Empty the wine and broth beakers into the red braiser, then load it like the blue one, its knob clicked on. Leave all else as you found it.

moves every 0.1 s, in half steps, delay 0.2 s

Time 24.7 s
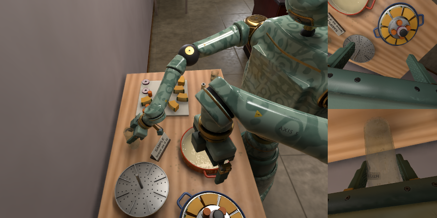C548 R441701383435576500499499400057e514628437 L517627311500600500530500405110e584582287

hold
hold
hold
hold
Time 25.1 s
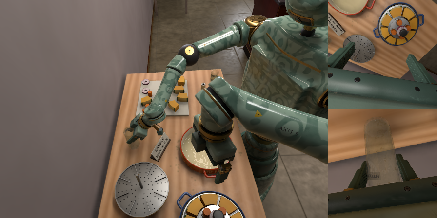C548 R441701383435576500499499400057e514628437 L517627311500600500530500405110e584582287

hold
hold
hold
hold
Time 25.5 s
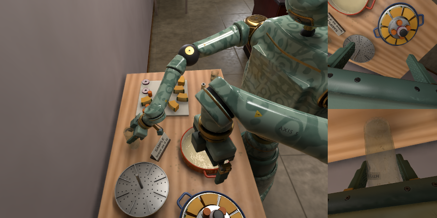C548 R441701383435576500499499400057e514628437 L517627311500600500530500405110e584582287

hold
hold
hold
hold
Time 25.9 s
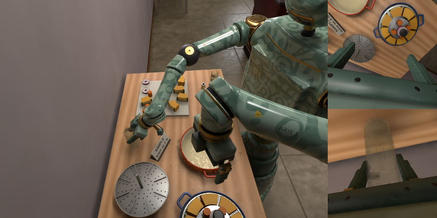C548 R441701383435576500499499400057e514628437 L517627311500600500530500405110e584582287

hold
hold
hold
hold
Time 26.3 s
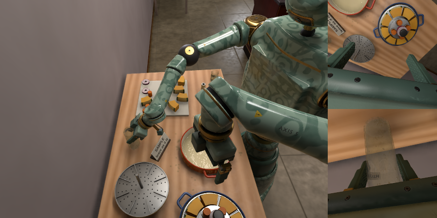C548 R441701383435576500499499400057e514628437 L517627311500600500530500405110e584582287

hold
hold
hold
hold
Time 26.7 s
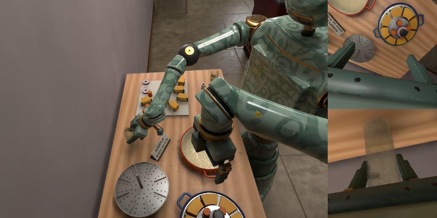C548 R441701383435576500499499400057e514628437 L517627311500600500530500405110e584582287

hold
hold
hold
hold
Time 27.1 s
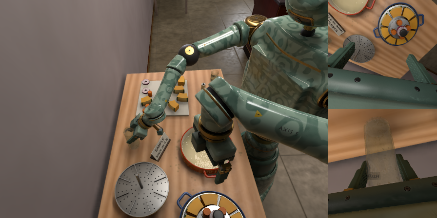C548 R441701383435576500499499400057e514628437 L517627311500600500530500405110e584582287

hold
hold
hold
hold
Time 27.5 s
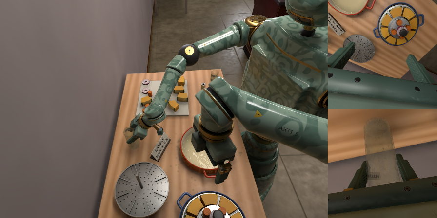C548 R441701383435576500499499400057e514628437 L517627311500600500530500405110e584582287

hold
hold
hold
hold
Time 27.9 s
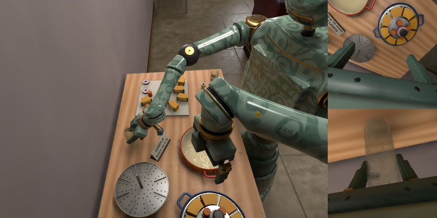C548 R441701383435576500499499400057e514628437 L517627311500600500530500405110e584582287

hold
hold
hold
hold
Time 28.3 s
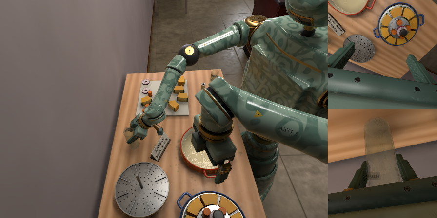C548 R441701383435576500499499400057e514628437 L517627311500600500530500405110e584582287

hold
hold
hold
hold
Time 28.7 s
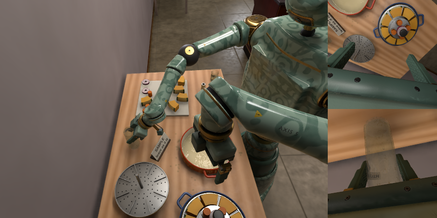C548 R441701383435576500499499400057e514628437 L517627311500600500530500405110e584582287

hold
hold
hold
hold
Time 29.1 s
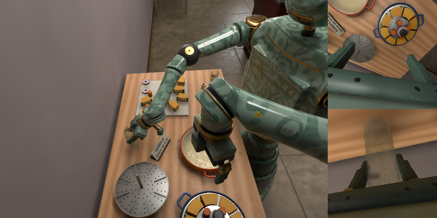C548 R441701383435576500499499400057e514628437 L517627311500600500530500405110e584582287

hold
hold
hold
hold
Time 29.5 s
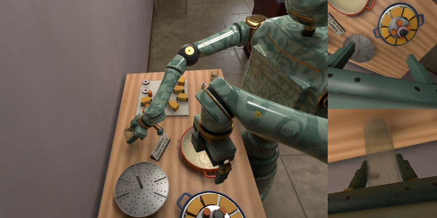C548 R441701383435576500499499400057e514628437 L517627311500600500530500405110e584582287

hold
hold
hold
hold
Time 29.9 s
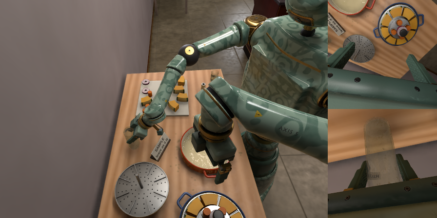C548 R441701383435576500499499400057e514628437 L517627311500600500530500405110e584582287

hold
hold
hold
hold
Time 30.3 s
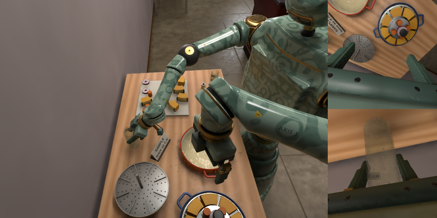C548 R441701383435576500499499400057e514628437 L517627311500600500530500405110e584582287

hold
hold
R502496500500500500525
hold
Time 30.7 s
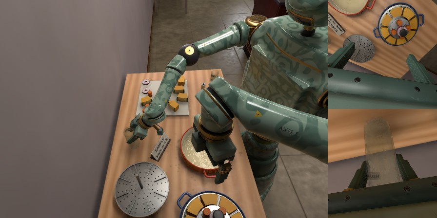C548 R441701383435576500499499400057e514628437 L517627311500600500530500405110e584582287

R502496502
R504494501
R512476502
R520454501
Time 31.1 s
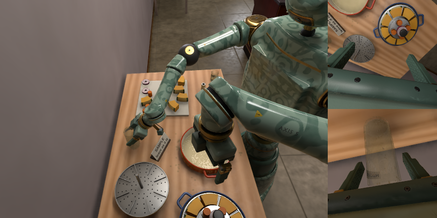C548 R441700382435576500500500400082e514628437 L517627311500600500530500405110e584582287

R527440502
R531438502500502500500
R534444509500508502500
R537452521500516502500
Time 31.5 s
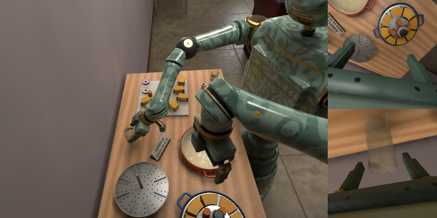C548 R445692383435576500500499400082e512620440 L517627311500600500530500405110e584582287

R544468540500526502500
R553482557500532502500
R558492566500536502500
R559498570500538502488
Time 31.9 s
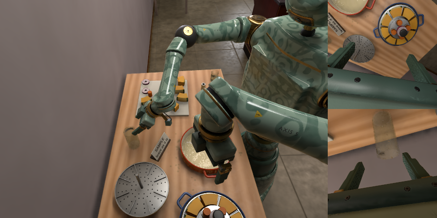C548 R453683387434575507489499401082e511609444 L517627311500600500530500405110e584582287

R559502572500540502500
R562502574502540502500
R561502572502540502500
R561504572503540504500
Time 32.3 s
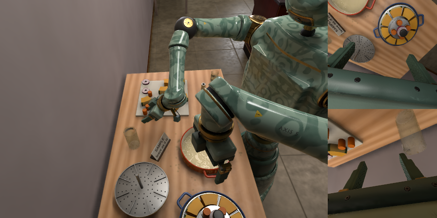C548 R465682401437574523464498407070e511603449 L517627311500600500530500405110e584582287

R562506574503540504500e498496516
R564506573502540502500e497502521
R563506571502540502500
R563506571502540502500
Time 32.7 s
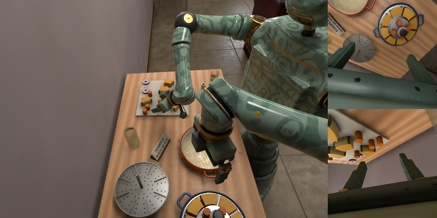C548 R478683416444572541440498420070e511601452 L517627311500600500530500405110e584582287

R563506571504540501500
R565506571504540499500
R565508569504538499500
R565508569504538501500
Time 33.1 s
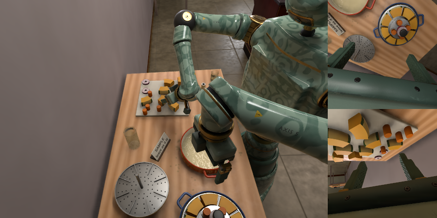C548 R491684431457571556420498440070e511601457 L517627311500600500530500405110e584582287

R567508569504540501500
R567508569502540502500e499520549
R565508569502540500500e502524554
R565508567504538499500e503524560
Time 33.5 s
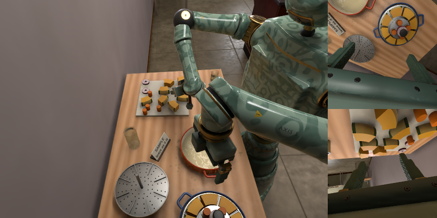C548 R504686445473570567407499464070e511603464 L517627311500600500530500405110e584582287

R567508567504538499500
R566508565504538499500
R566506563504538499500
R566508565504538499500
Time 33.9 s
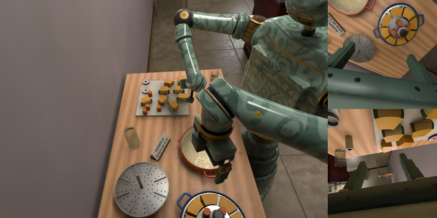C548 R518688459493568573400499492070e512608477 L517627311500600500530500405110e584582287

R566508565504538499500
R566508563504538499500
R566508561504538499500
R566510561504538497500
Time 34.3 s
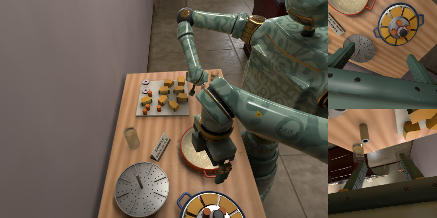C548 R533690474516566573403499523070e518613496 L517627311500600500530500405110e584582287

R566510561504538497500
R566512561502538498500
R563514557502538498500e577524584
R561514554504536497500e585528580
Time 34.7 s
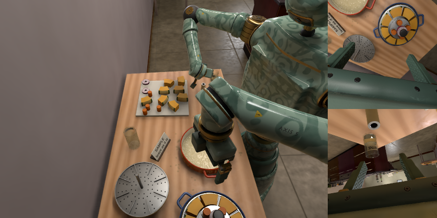C548 R545692485534565568411499546070e526616508 L517627311500600500530500405110e584582287

R551516547504530499500e578528561
R540516535502522500500e561514545
R521508519502512500500e531508520
R507502507
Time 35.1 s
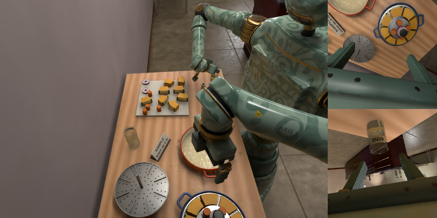C548 R559695498553563557427499569070e545622526 L517627312500600500530500405110e584582287

hold
hold
hold
hold
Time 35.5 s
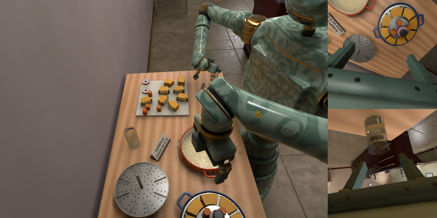C548 R560696499555562556430499571070e547622527 L517627311500600500530500405110e584582287

hold
hold
hold
hold
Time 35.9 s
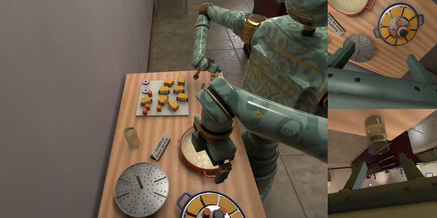C548 R561696499555562556429499571070e547622527 L517627311500600499530499405110e584582287

hold
R502520498498500500493
R504540497
R509550507498500500496
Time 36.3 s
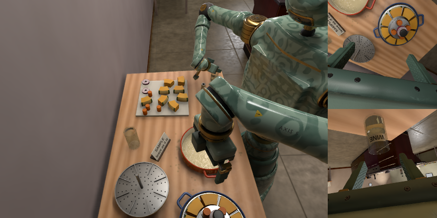C548 R560696499555563556429499571070e546623527 L517627311500600499530499405110e584582287

R517548516
R519542519e509518503
R517534516500500500493e509518503
R512524512e506514501
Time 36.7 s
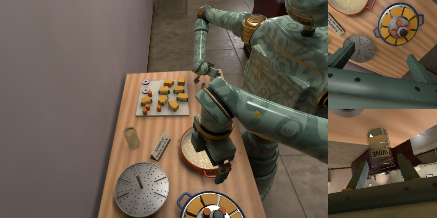C548 R562706500555563555430500571061e544625525 L517627311500600500530500405110e584582287

R507516507500500500493e500504500
hold
R502502502500500500493
hold
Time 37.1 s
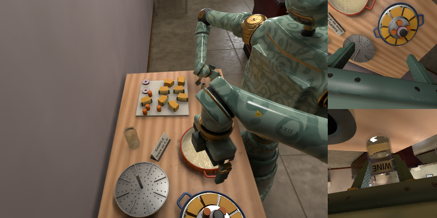C548 R565711503555562555430500571047e545628525 L517627311500600500530500405110e584582287

hold
R500500500
R500500500500500500493
R500498500
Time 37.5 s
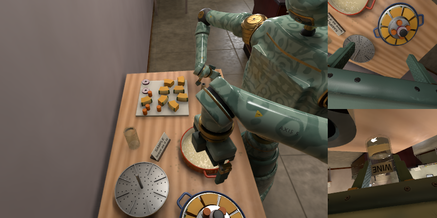C548 R565712503555563555430500571046e545628525 L517627311500600500530500405110e584582287

R500480500
R502458498
R498452488498498502500
R494456475496494503500
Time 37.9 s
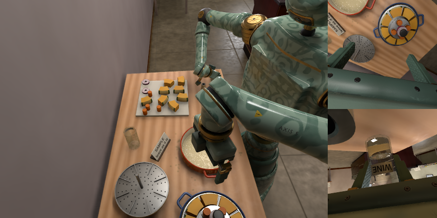C548 R565710503555563555430500571046e546627526 L517627311500600499530499405110e584582287

R488466447497490505500
R482472420495486505500
R475478403493484505500
R474484393491484505500
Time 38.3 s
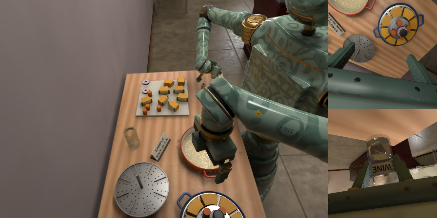C548 R564701497551565556427499568046e546625526 L517626312500600499530499405110e584582287

R475488388491482507500
R475490386489482508500
R473490385489482506500
R473492385489482506500
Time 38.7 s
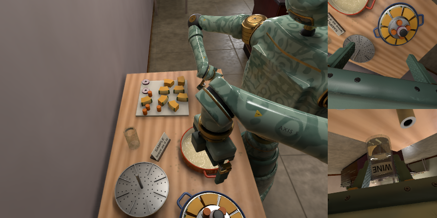C548 R558698476541570558419499558046e528630510 L517627311500600499530499405110e584582287

R474492382489482506500
R475492384488482504500
R473492385488482504500
R472494383489482506500
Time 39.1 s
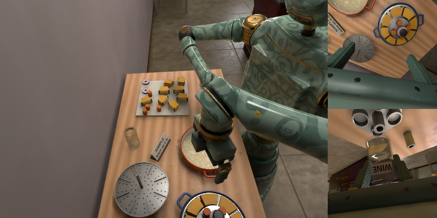C548 R552695449528577557411499545046e514634481 L517627311500600499530499405110e584582287

R472494383487482506500
R474494382486482504500
R474494382486482502500
R474494382488482504500
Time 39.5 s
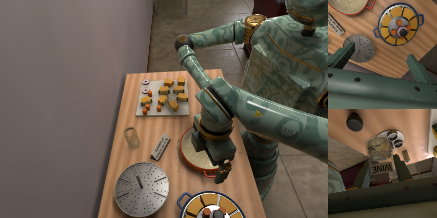C548 R547694428520581555406499534046e511632464 L517627311500600499530499405110e584582287

R472494383486482504500
R472494381486482502500e521486410
R474496381486482502500e526490415
R474498382486482502500
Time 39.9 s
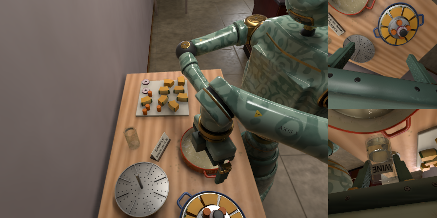C548 R541693404511586550402500522046e512628443 L517627311500600499530499405110e584582287

R475500386486482502500
R476502392488482502500
R481506412490486501500
R484510436490490501500
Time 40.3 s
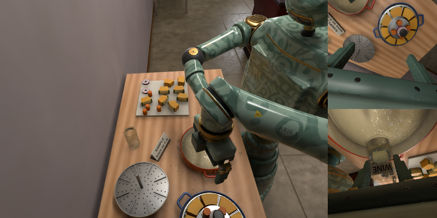C548 R536692379505590544400501509046e519626425 L517627311500600499530499405110e584582287

R491508465494494501500
R494504487
R498500498
hold
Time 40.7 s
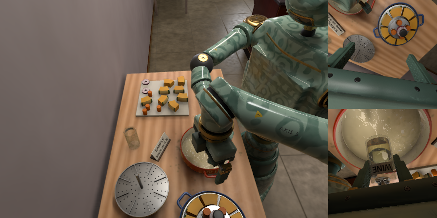C548 R533694365501592539400500501046e526625414 L517627311500600499530499405110e584582287

hold
hold
hold
hold
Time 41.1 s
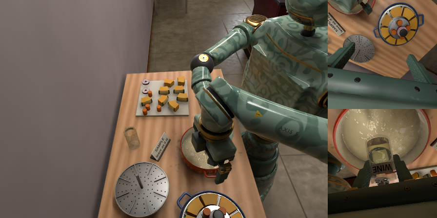C548 R532694365501592539400500501046e526626414 L517627311500600500530500405110e584582287

hold
hold
hold
hold
